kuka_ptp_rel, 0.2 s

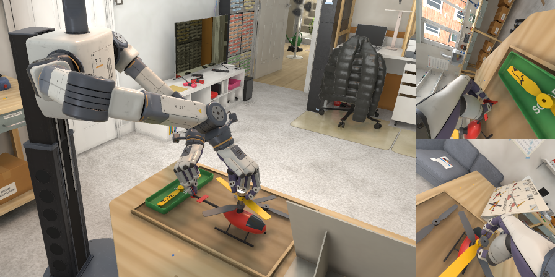R joints 102 48 -118 96 57 -62 84, 637 -294 963, 0 -1 -100, 92 -39 0, 29, tips 15 25 124, 24 69 125, 6 69 126, -10 41 65, -22 40 58. L joints 48 1 -64 83 65 -56 -65, 483 -215 894, 38 -31 -87, 48 87 -10, 0, tips 16 -40 124, 17 -52 126, 6 -45 62, -10 -44 56, -22 -42 51. Torso joints 722. Base. Camera 669 -1157 1521, -14 90 -42, 99 16 3

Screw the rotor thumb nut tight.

R: PTP_REL {A1 2.45, A2 2.94, A3 -3.75, A4 -0.80, A5 6.32, A6 13.83, A7 -20.38}
R: SET_ring({ring_x 0.0, ring_y -1.0, ring_z 0.2})
R: SET_little({little_x 1.1, little_y -0.5, little_z 1.5})
L: PTP_REL {A1 -0.07, A2 0.10, A3 0.02, A4 0.05, A5 0.05, A6 0.05, A7 -0.10}
